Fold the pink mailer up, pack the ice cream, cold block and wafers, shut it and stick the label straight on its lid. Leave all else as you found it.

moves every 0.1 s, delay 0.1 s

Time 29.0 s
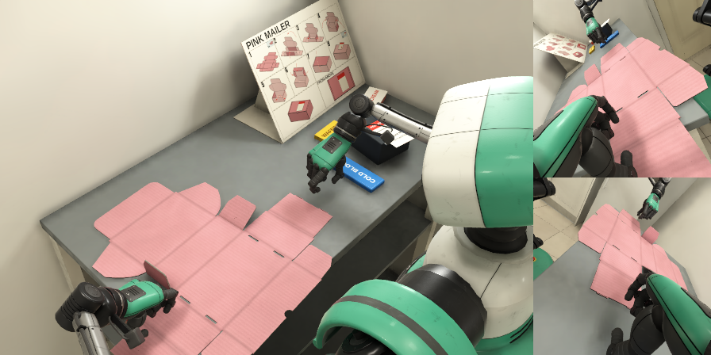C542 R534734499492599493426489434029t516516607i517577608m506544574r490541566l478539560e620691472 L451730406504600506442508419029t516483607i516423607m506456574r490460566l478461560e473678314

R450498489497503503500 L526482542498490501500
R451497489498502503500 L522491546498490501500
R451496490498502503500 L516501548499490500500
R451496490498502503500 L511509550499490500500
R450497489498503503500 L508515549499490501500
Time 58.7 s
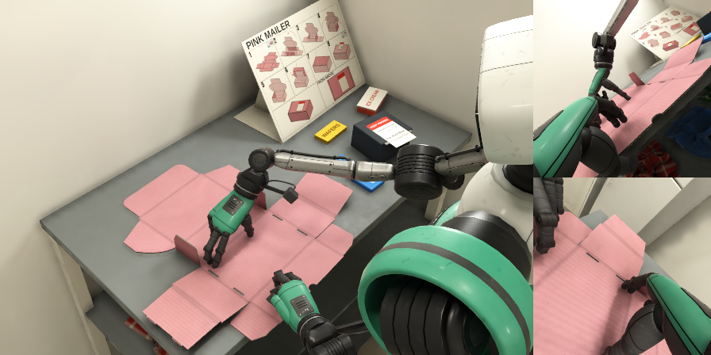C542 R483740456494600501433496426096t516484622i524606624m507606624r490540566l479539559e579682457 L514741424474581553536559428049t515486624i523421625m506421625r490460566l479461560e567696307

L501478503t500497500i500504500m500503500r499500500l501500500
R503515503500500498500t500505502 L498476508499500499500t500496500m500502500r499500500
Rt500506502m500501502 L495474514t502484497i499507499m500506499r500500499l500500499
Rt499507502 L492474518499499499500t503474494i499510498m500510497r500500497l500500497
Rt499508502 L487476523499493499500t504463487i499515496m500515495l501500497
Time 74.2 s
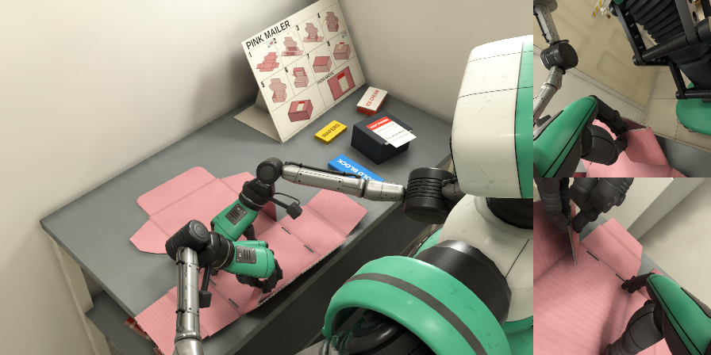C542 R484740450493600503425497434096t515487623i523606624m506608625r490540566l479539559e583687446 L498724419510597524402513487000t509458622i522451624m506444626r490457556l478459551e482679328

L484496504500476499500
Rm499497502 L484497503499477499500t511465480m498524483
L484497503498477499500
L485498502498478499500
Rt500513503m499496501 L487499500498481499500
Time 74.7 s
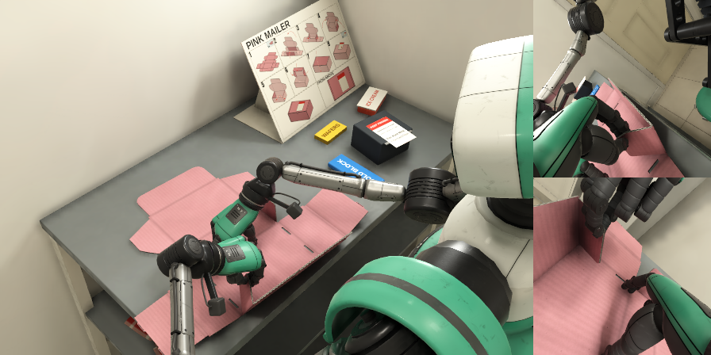C542 R484739450493600503425497434096t515487623i523606624m506608625r490540566l479539559e583687446 L491722420501597525415514450000t511459622i523450624m506446625r490457556l478459551e483679319

L488500499498482499500e498495485
L488500499497482499500
Rt500514504m499495502 L488500498497482499500t511464479m498523485
L488501497497483499500
L489501496497483498500
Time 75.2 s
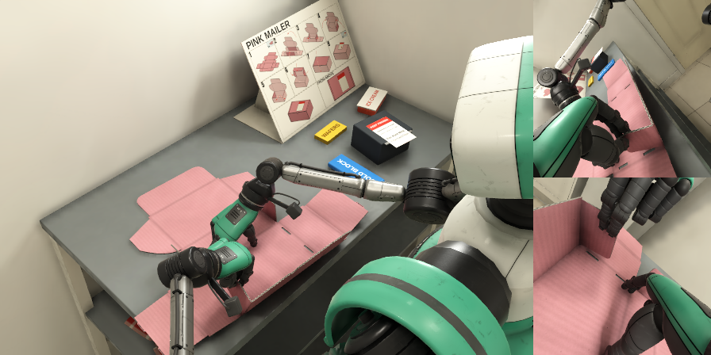C542 R484739450493600503425497434096t515487623i523606624m506608625r490540566l479539559e583687446 L486722419495598521435512425000t512459623i523450624m506447624r490457556l478459551e482677312

Rt500514504 L490502496497484498500t509470485i496517491m498518489
Rm499494502 L492502498498489499500t503488496i498507497m499507497
Lt499500500i500500499m500499500
Lt499501500i500499500m500498500
Rm499493502 L498501501t500501499i500499500m500498500
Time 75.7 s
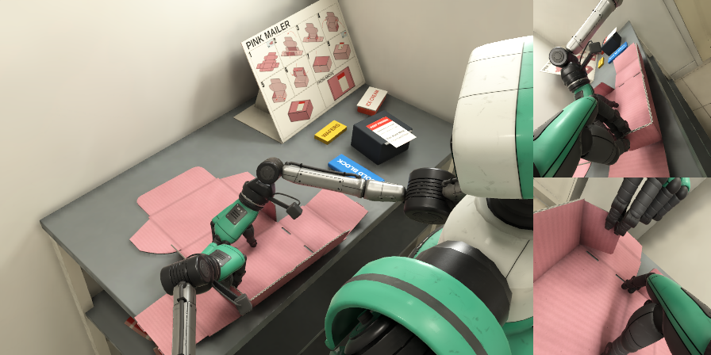C542 R484739450493600503425497434096t515487623i523606624m506608625r490540566l479539559e583687446 L483722417493598518447512416000t512462624i523448624m506445625r490457556l478459551e483676309

Lt500501499i500498500m500498500
Lt501504500i500495500m500495500r500501501l500500501
Lt502506500i500492500m500495500r500502504
Rt501514503m500493502 Lt503505501r500501503l500502505
Rm500492502 Li501496501m500498501r500502506l500501503
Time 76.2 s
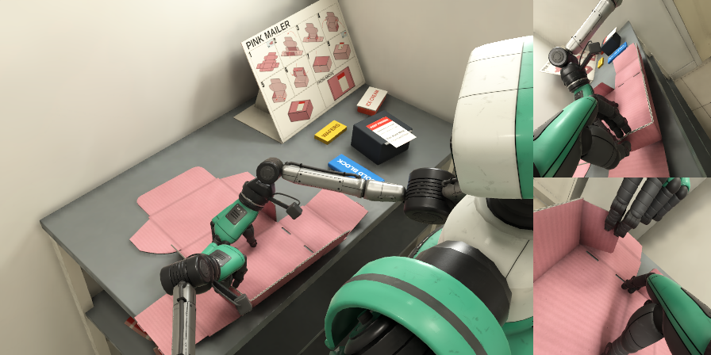C542 R484739450493600503425497434096t515487623i523606624m506608625r490540566l479539559e583687446 L483722417493598518447511416012t513467623i523440625m506440625r490459559l478459553e483676309

Rt501515503 L498499501t501503501i501496501m500496501r500500504l501503504
L497486502500499498500t501508501i501491501m500491501r500501503l501502503
R502513500t500516504 L494471503501499496500t501513501i500487500m500487500r500500502
R502504498m499491502 L483471510502499495500r500500502
R504494497 L472482517501500494500r500500502l500499501
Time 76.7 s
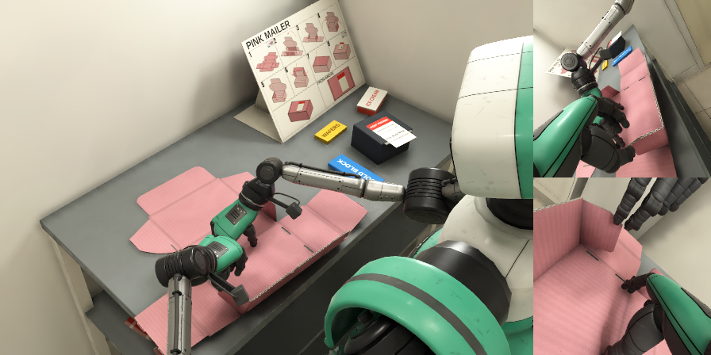C542 R484739450494600503425497434096t514490624i523606624m506607625r490540566l479539559e583687446 L481714419497598519449515416036t515479625i524427625m506427625r490459564l479462558e481674309

R510488495 L464494523501500494500r500500502
R518486496500501500500t501505501m500501500 L463500524502499495500l500499501
R526491495t500491498m501506499 L464503523502499496500l500500501
R529496495t500487497m501507498 L465502523502499496500r500500501
R530500496t500488497 L465505525502499496500
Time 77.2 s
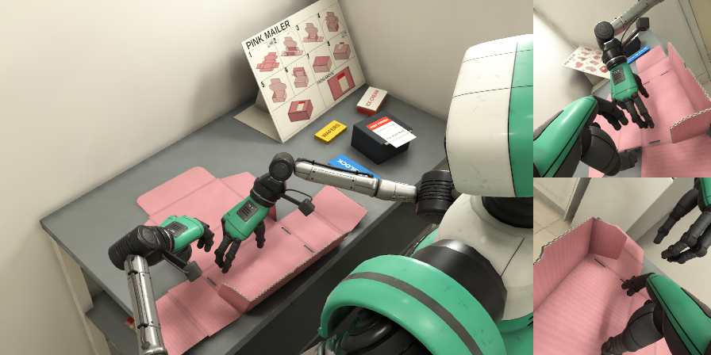C542 R494735448494600503424498435095t515495625i523606624m506604626r490540566l479539559e594691448 L463713430506597522451522416041t515481625i524425625m506426625r490460566l478461559e479675326

R528504497499501499500t500493498 L466509526502499495500
R520513498m500501500 L470515528502499495500
R511521499 L475518528501499496500
R505521499500500500500 L486514520501499498500
R502515499
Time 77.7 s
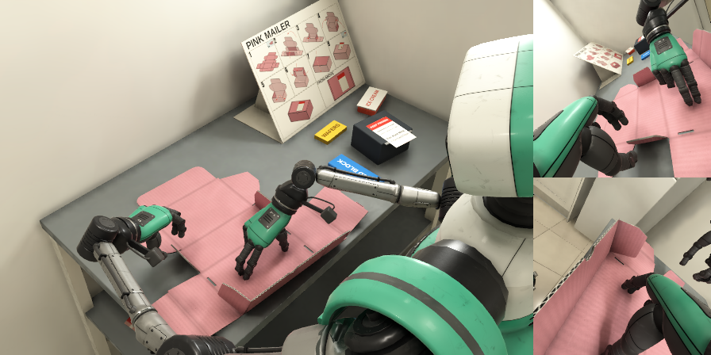C542 R502739447494600502423497436096t515487623i523606624m507606625r490540566l479539559e603694447 L450719443514596524454528416041t515481625i524425625m506426625r490460566l478461559e480671349

R503514500
hold
R502514501t502502501 L498502501
Rm501501501
hold
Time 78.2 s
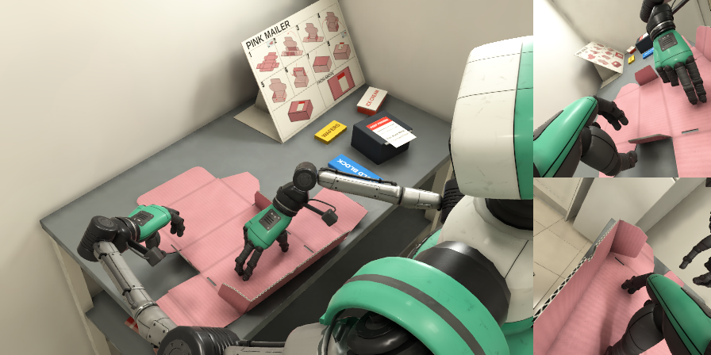C542 R502740447493600503423497436096t514486622i523606624m506606624r490540566l479539559e603694447 L450719443513596525454528416041t515481625i524425625m506426625r490460566l478461559e480672349

Rt502503501m500501502
L498501500 B500500499
R501514500t503503501 L497501498500499500500 B500501496
R500514498500498498500 L496501495500498500500 B500504491
R498515497500497498500t503503501 L495501492499497500500 B501506486
R497515496500496498500t504503501 L494502490499496499500 B501508482
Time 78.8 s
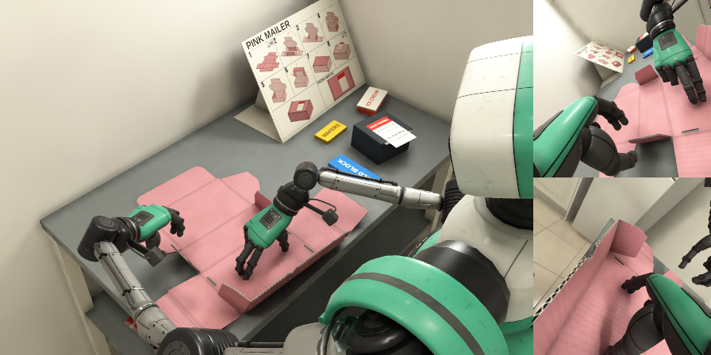C542 R502739447493600503423497436096t514487623i523606624m506607625r490540566l479539559e603693446 L450719443513596525454528416041t515481625i524425625m506426625r490460566l478461559e478673347

R497515495499496498500 L493502489500496499500 B501508480
R497515496499496497500 L495502490500496499500 B501509480
R498515496500496497500t504504501 L495501490500497500500 B501508481
R499515497500497498500t504504501 L496501493500497500500 B500507484
R500515498500498498500t504505501 L496501495 B500505489
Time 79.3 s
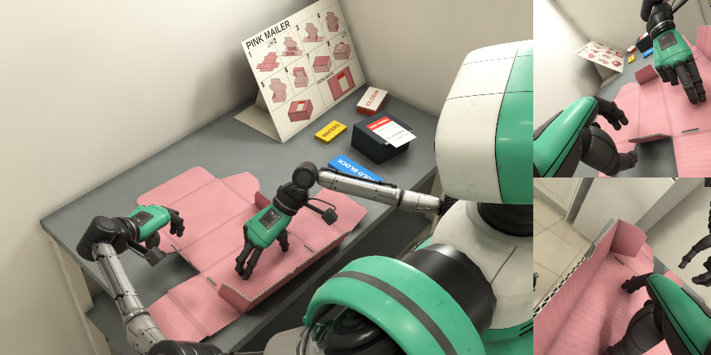C542 R502739447493600503423497436096t515487622i523606624m507607625r490540566l479539559e602693441 L449719443513596525454528416041t515481625i524425625m506426625r490460566l478461559e474675344

R501515499
hold
Rm499499501
hold
R502515499
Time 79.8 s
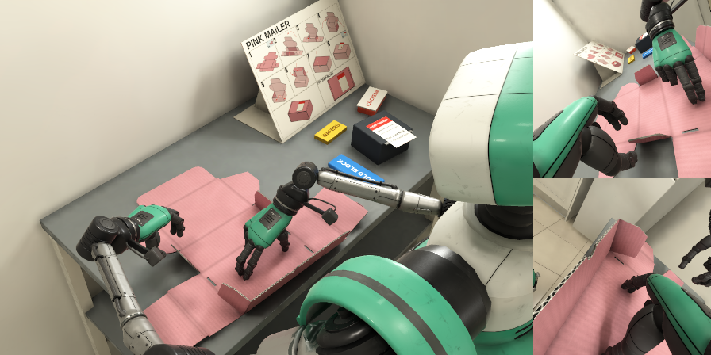C542 R502739447493600503423497436096t515488623i523606624m507608625r490540566l479539559e601693441 L450719443513596525454528416041t515481625i524425625m506426625r490460566l478461559e473675343

Rm498498502
hold
hold
R499501501500500500500
Rm499497501
Rt504502500
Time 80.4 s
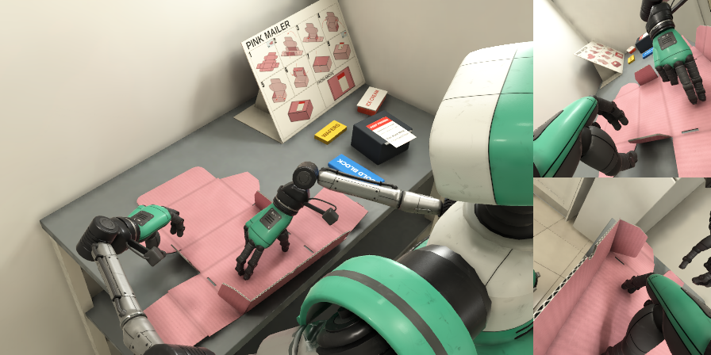C542 R502739447493600503424497435096t516490623i523606624m505607626r490540566l479539559e602693441 L449719443513596525454528416041t515481625i524425625m506426625r490460566l478461559e473675343

R499502500m500499500
Rt502502500m500499500
hold
hold
Rm500499499
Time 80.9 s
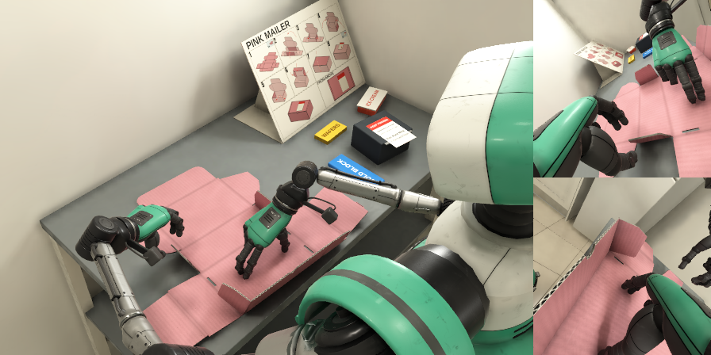C542 R502739447493600504423497436096t518490623i523606624m506606626r490540566l479539559e601693441 L449719443513596525454528416041t515481625i524425625m506426625r490460566l478461559e473675343

Rt500502500
Rm500500499
hold
hold
Rt499503500
hold
Rt499503501
hold
Rt499503501
Rt498503501
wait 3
Rt498503500
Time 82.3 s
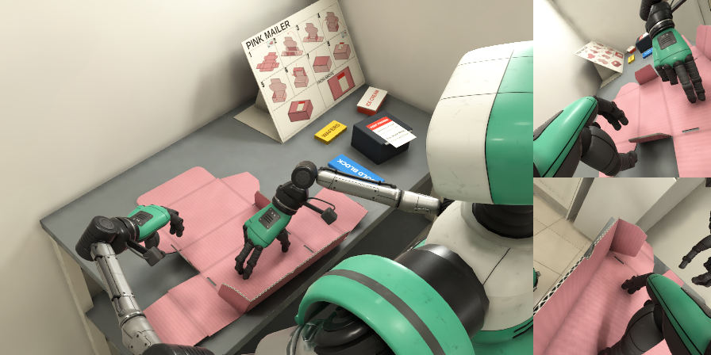C542 R502739447494600504423498436096t518490622i523606624m506606625r490540566l479539559e601693441 L449719443513596525454528416041t515481625i524425625m506426625r490460566l478461559e473675343

Rt497503500
hold
hold
Rt497503501
hold
Rt496503500
Rt496503500
hold
Rt497503501
hold
Rt497503501
hold
hold
Rt496503500
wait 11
Rt498503500
hold
Rt498503501
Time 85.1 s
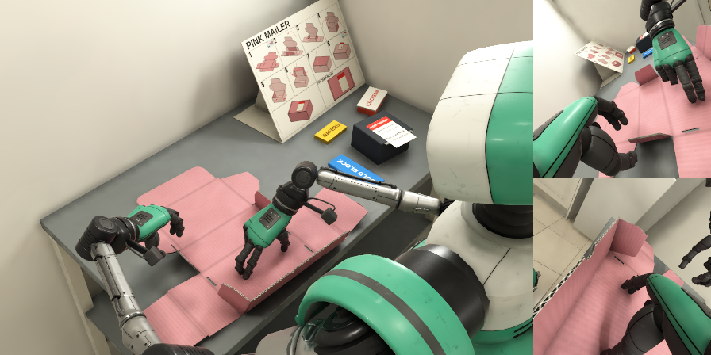C542 R502739447494600504423498436096t515491622i523606624m506606625r490540566l479539559e601693441 L449719443513596525454528416041t515481625i524425625m506426625r490460566l478461559e473675343

hold
hold
hold
R501509502499500500500 L502518503
R502515503498500499500 L504534507499499500500
R503516503t498503500 L508535510
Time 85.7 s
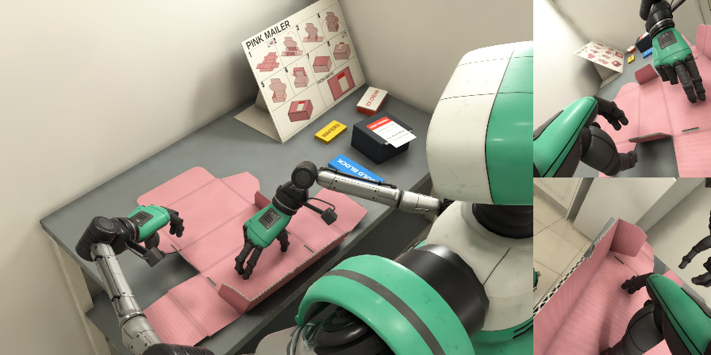C542 R502739447494600504423498436096t515490622i523606624m506606625r490540566l479539559e601692441 L450724443513596525454528416041t515481625i524425625m506426625r490460566l478461559e475676346

Rm500501501 L510519513500499500500
L511503513503499499500
R503516502m500500502 L512493513505498497500
Rt498503501 L512489514508496496500
Rm500499502 L514492515510494495500
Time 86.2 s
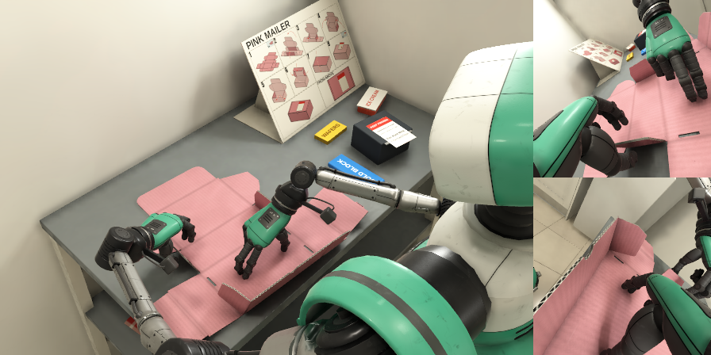C542 R502739447495600503423498437096t515490622i523606624m507607624r490540566l479539559e600692441 L455728449515594529457533416041t515482625i524425625m506426625r490460566l478461559e478680347

L516497516511493494500
L517502517511494494500
L517508516510496495500
L515513515509497496500t500499499
L511518512506498498500
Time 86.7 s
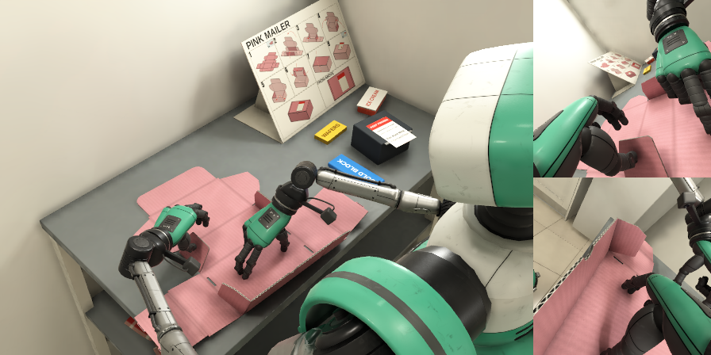C542 R502739447494600503423497437096t515490622i523606624m506606625r490540566l479539559e601692441 L464728457519586547468551420042t515482625i524425625m506426625r490460566l478461559e485687346

L508521510t500498499
L504517507
Rt499503500 L502511504
L500507502
L499505502t500502501
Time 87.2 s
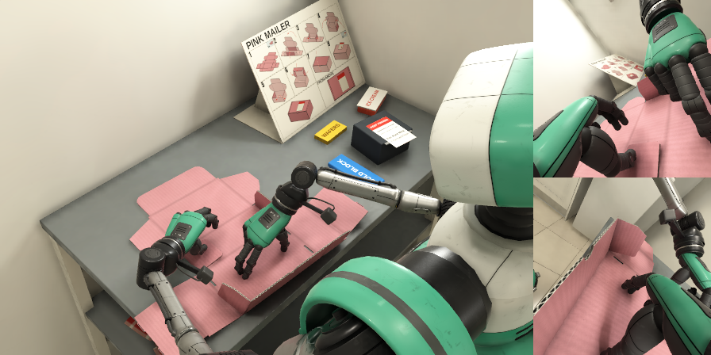C542 R502739447494600503423498437096t515490622i523606624m506606625r490540566l479539559e601692441 L467734460519584551470555422038t515478623i524425625m506426625r490460566l478461559e488688349

Rt499503501m500500501 L496495501498501500500t500504501
L493485498495502501500t500504502e486492492
L487478493493504503500t500504501
L483480488490505504500
L479482485490505504500t500501500
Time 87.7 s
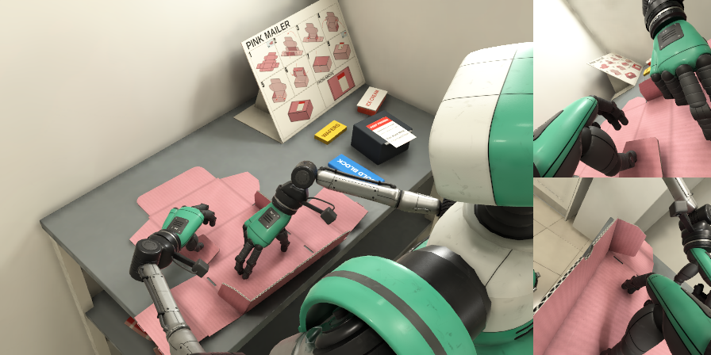C542 R502739447494600503423497437096t515490623i523606624m506606625r490540566l479539559e601692441 L464728457518588544465548419041t515482625i524425625m506426625r490460566l478461559e482684346

L477482483491505504500t500496500i500503500m500503500
L479479476t500494499i500502500m500502500
L481478468500502499500t502480496i499509499m500509498r500500498l501499499
L483488458504502496500t500498500i500501500m500501500r500501500l501500500
L483499452507502495500t501487497i499507499m500507498r500500498l500499499
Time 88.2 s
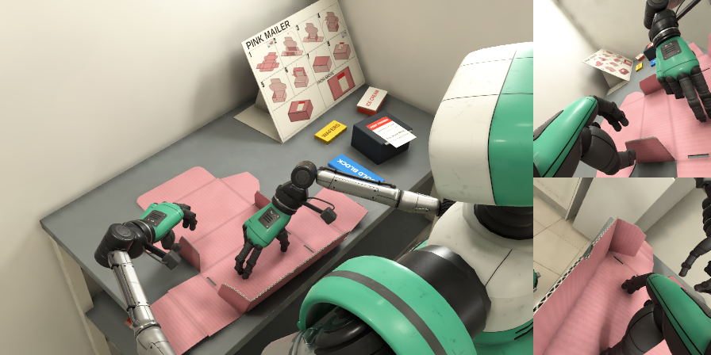C542 R502739447494600503423497437096t515490623i523606624m506606625r490540566l479539559e601692441 L455717444517592536459540418025t516471623i523431625m506431624r490459565l479461559e475680335

L483507450508502495500t499507502i501499501m500498501r500500501l500500501
L482509450508502495500e504503464
L482509451508502495500
L482510450508502495500i500499500
Rm500501500 L485515451509502494500
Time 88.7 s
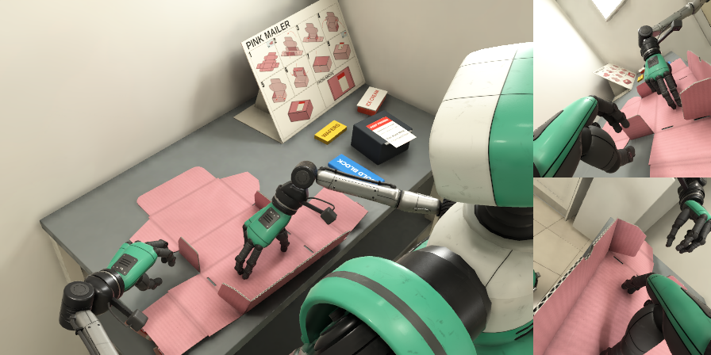C542 R502739447494600503423497437096t515490623i523606624m506606625r490540566l479539559e601692441 L448719418525584547460554426030t515475625i524431626m506430625r490460566l479461560e478682318

L489521453508502495500
Rt499502500 L495531459506501496500
L499536466504501497500
L501527481
Rt499503501 L500512494
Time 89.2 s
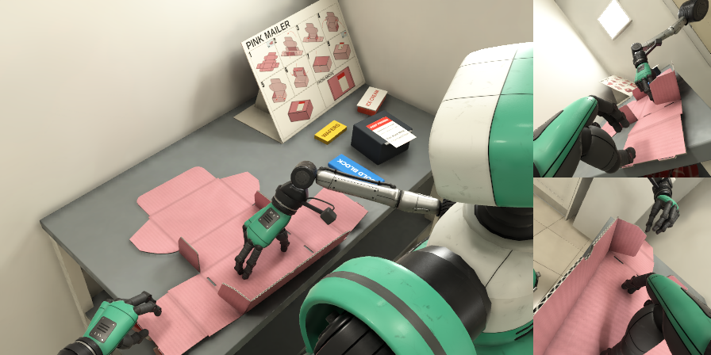C542 R502739447495600503423498437096t515490622i523606624m506607625r490540566l479539559e601692441 L445731397532577556462564434031t515476625i524431626m506430625r490460566l479461560e482685313

hold
Rm500500501
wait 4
Rt499502500m499501501
Rm499501502
hold
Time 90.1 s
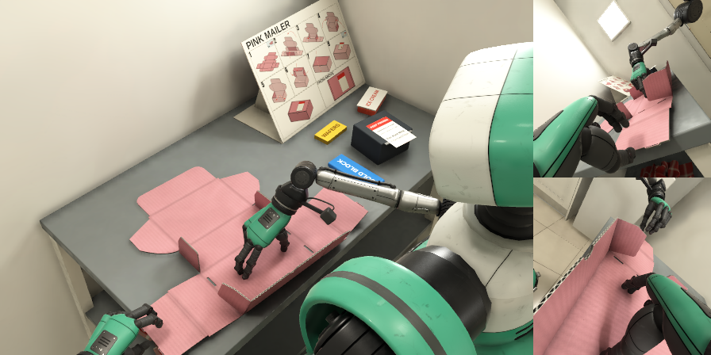C542 R502739447494600503423498437096t515490622i523606624m506607625r490540566l479539559e601692441 L445732396532577556462564434031t515476625i524431626m506430625r490460566l479461560e482685313

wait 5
Rt500502500m500501500
hold
hold
L499516504
Rm500500501 L501529507
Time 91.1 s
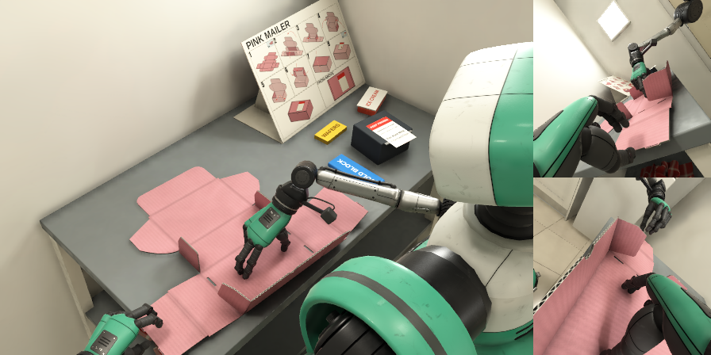C542 R502739447494600503423498436096t516490622i523606624m506607625r490540566l479539559e601692441 L445734396532577556462564434031t515476625i524431626m506430625r490460566l479461560e482686314

L508525513
L513509515500501500500t500498500i500502500m500502500e503503503
L510494510500504500500e499499497
Rm499499501 L503483505499508500500t500495500i500503500m500502500
Rt499502501 L499478505498512502500t501495499
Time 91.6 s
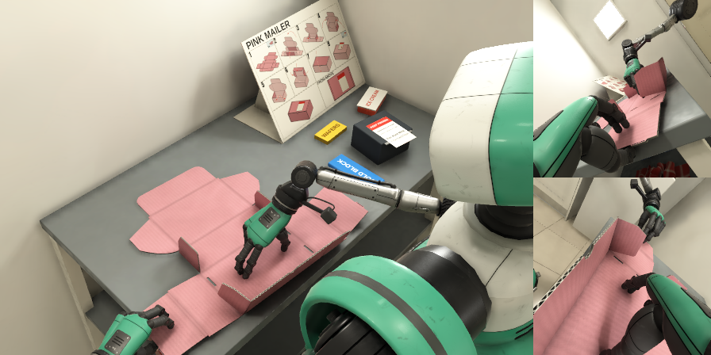C542 R502739447494600503423498436096t516490622i523606624m506607625r490540566l479539559e601692441 L450737400535577554458564436028t515475625i524433626m506432625r490460566l479461560e482686318

L500478508495516504500t501490498i499504499m500503499r500500499l500500499
L501479510493518506500t501490498i499505499m500504499r500500498l500500498
L501479510492517507500t500491498m500505499r500500497l500500497
L499484506493511506500t500493498i500504499r500500497
L497490502495505504500t500494498i500504499m500504499l500499498
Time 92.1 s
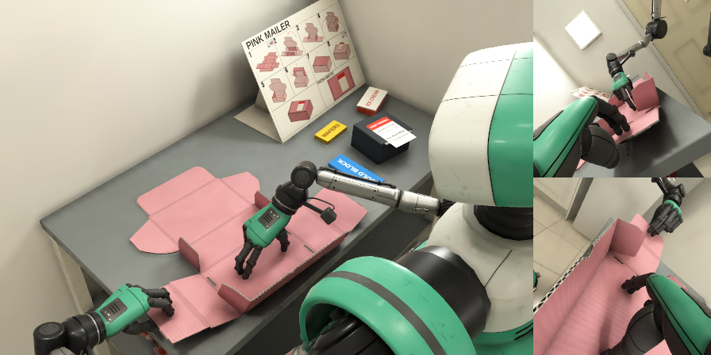C542 R502739447494600503423497436096t515490622i523606624m506606625r490540566l479539559e601692441 L450727403539585536437553443010t516463622i523438625m506437624r490460563l478461557e475680324

L497496500497501502500t500494498i500504499m500504499r500499498
Rt499502500 Lt500494498i500504499
Lt501493498i499505499m499504499
L499499503t501492498i499505499m499504499
L502497505498500502500t501491497i499506498m499505498
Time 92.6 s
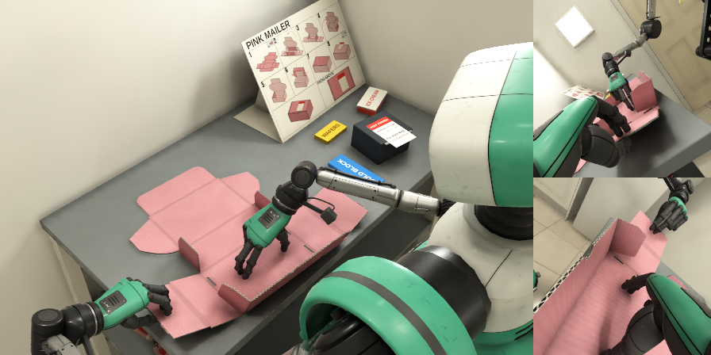C542 R502739447494600503423498436096t515490622i523606624m506607625r490540566l479539559e601692441 L450725402538586533435550442005t516460622i523441624m506439624r490459561l478460556e474679324

L506495508496500505500t501490496i499507498m500506498r500500499l501500499
L510494512494500507500t501489496i499507498m500506498
L513495514492500509500t501488495
L516496517489500511500t501486495i500506498m500504499
L517498518487500513500t502485494
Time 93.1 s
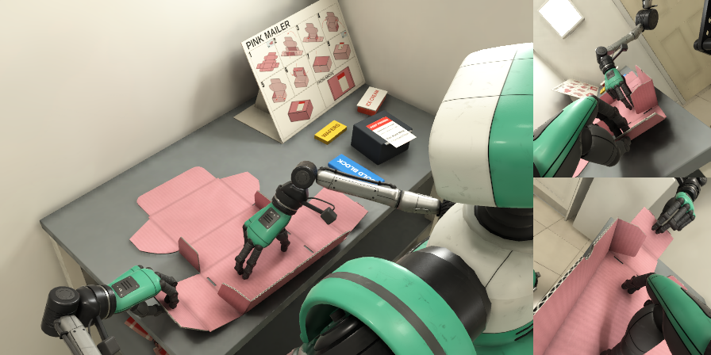C542 R502739447494600503423497436096t515490622i523606624m506606625r490540566l479539559e601692441 L455722407526594523430534438000t515458621i523444624m506444623r490459561l479460555e473678320

L519499520486500514500t502485494i499507498m500504499r500500499
L518499518488500514500t502484493i498509497m500506497l500500499
L509494510495500507500t502483493i498510497m500508497e495493501
L498488501501500499500t502483492i498511496m499509496
L494484498503500496500t503482492i498512496r499499499
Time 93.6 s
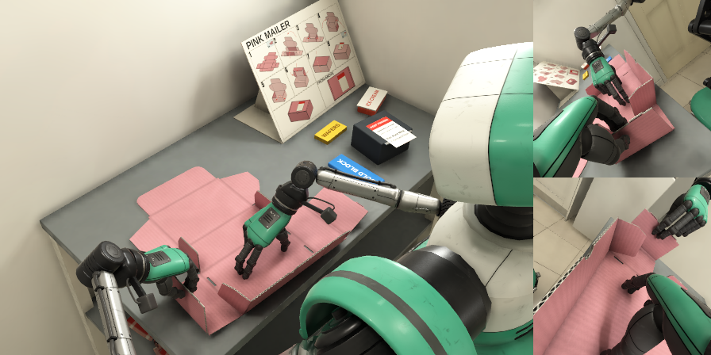C542 R502739447494600503423498436096t516490622i523606624m506607625r490540566l479539559e601692441 L460719411511599510426515434000t516456621i523444625m506443624r490459560l479460554e471675321

L498483501501500498500t503480491i498513495m499511495
L506481509496501504500t503479490i498514494
L514480515491501510500t503477489i498514494m500512495l500499499
L522479522488500513500t503475487i498515493m500512494r500500499
L527480526487500514500
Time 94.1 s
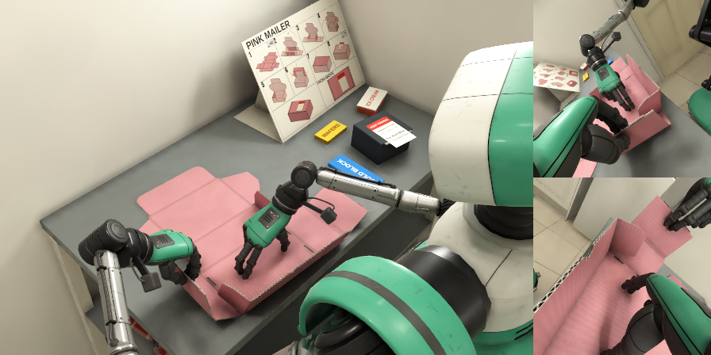C542 R502739447494600503423498436096t516490622i523606624m506607625r490540566l479539559e601692441 L464710415502600502425502434000t515457622i523444625m507444624r490458559l478459553e469672324

L533483531487500514500t504473486i497516493m499513493
Rt500502500 L536487533488500514500t504472485i496516493
L537493533491500510500t504471484i496517493m497514493r500499499
L535498531
Rt499502501 L528501525503501496500t504470483i495518492m497515492l500500499
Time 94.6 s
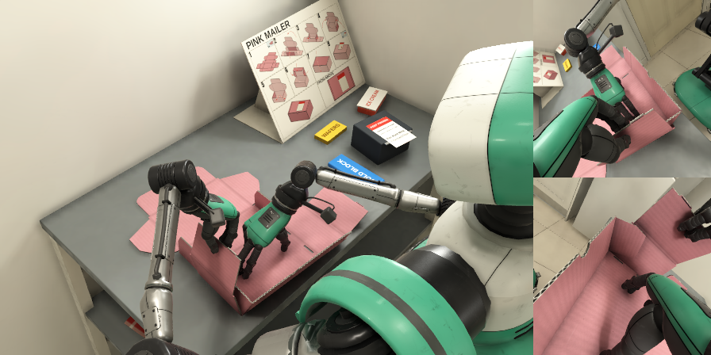C542 R502739448494600503423497436096t516490622i523606624m507607625r490540566l479539559e601692441 L480705430483597485428477435000t516457622i527445625m505445624r490458558l478459553e470670344

L520501518509501489500t503476487i493514493m500511493
L511500510509500489500t501491497i496505498m502504498
Lt500499500i499499500m504499500l500500501
Lt501501500i501499500m501499500
Rm499501501 Lt501500499i500498500m501498500
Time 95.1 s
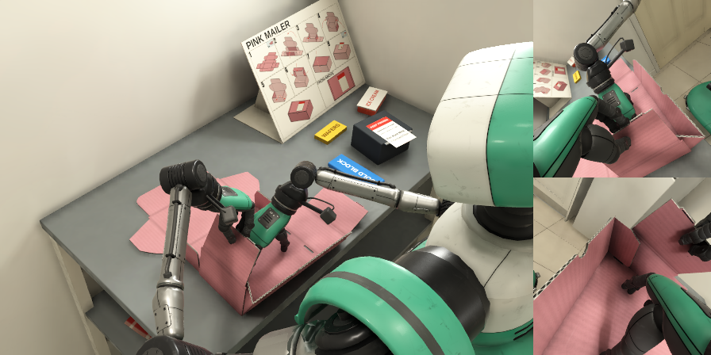C542 R502739447494600503423497436096t516489622i523606624m506606625r490540566l479539559e601692441 L486705434493600494426491433002t515460624i528444625m505443625r490457558l478459553e472673344

Rm499501501 Lt501500499i499497500m501497500
Lt501501499i500496500m501496500
Lt501502499i500496499
Li500498499m500499499
Lm500501500
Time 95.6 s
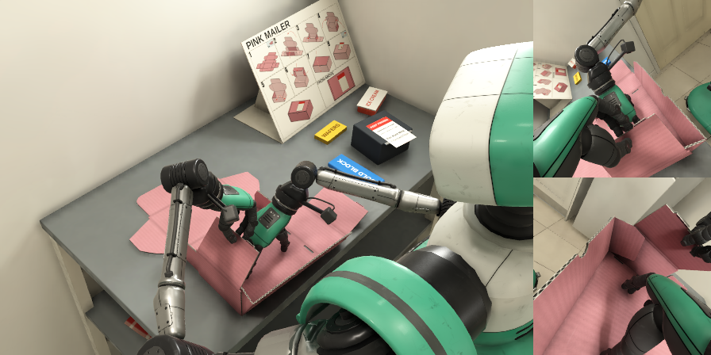C542 R502739447494600503423497436096t515490622i523606624m506606625r490540566l479539559e601692441 L486705435494600494426492434009t516463622i527439624m506439625r490457558l478459553e472673344

L499499502499500500500t500505500i500497500m500497500r500500502l501500501
L500485503498500502500t499507501i498496501r500500503l501502503
Rt500502500 L501471504496500504500t499509502r500502506l500501503
L501475505t499507502i497499501m500498501r500501504l500500503
Lt500503501i498500500l500500503
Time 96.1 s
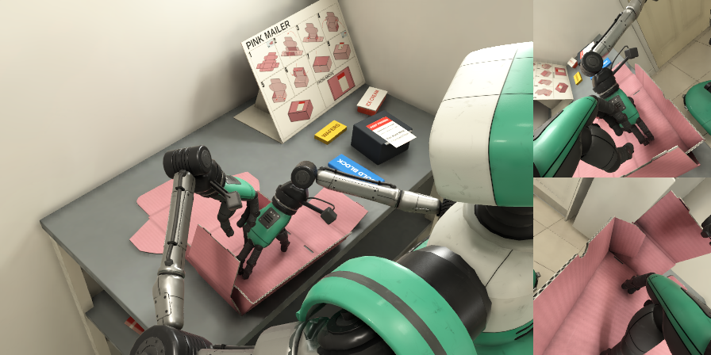C542 R502739447494600503423497436096t515490622i523606624m506607625r490540566l479539559e601692441 L487696435490599491426487434021t515472624i525435625m506436625r490459563l478460556e471670348

Lt500499500r500500502l501500502
Lt500498500
Ll501500501
Lr500501501
Ll500501501
Lr500501501
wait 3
